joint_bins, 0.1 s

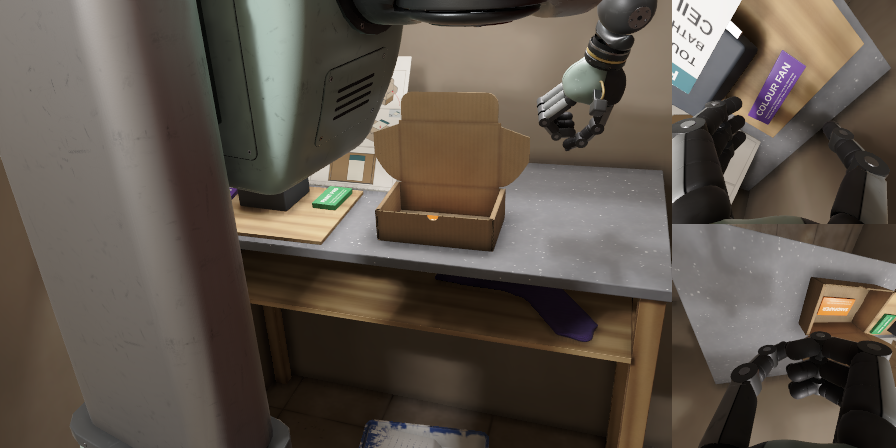R joints 86 38 -94 83 -64 5 20, 632 -160 201, 13 31 -94, -43 87 23, 0, tips 0 -1 145, 23 11 109, 0 11 108, -23 11 108. L joints 91 59 -124 62 -61 14 54, 528 587 107, -1 4 -100, -73 68 3, 92, tips 0 56 145, 23 -55 147, 0 -54 147, -23 -54 147. Torso joints 839. Base. Camera -403 -446 594, 71 54 -45, 56 -82 -9

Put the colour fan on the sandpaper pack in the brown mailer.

128 128 128 128 128 128 128 0 128 128 128 128 128 128 128 128 128 128 128 128 125 129 132 126 128 128 111 187 128 128 128 128 128 128 128 128 128 128 128 128 127 128 128 128
